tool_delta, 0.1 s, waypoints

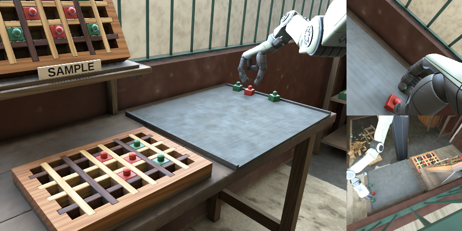R 324 320 1205, -1 100 0, -78 0 62, 29, tips 19 32 149, 30 80 150, 8 80 150, -14 48 80. Base. Camera 393, 1 37 93, 100 -3 0

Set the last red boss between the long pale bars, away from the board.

R499498514500500500492t500505500i500495500m500496500r500500500 B500500500
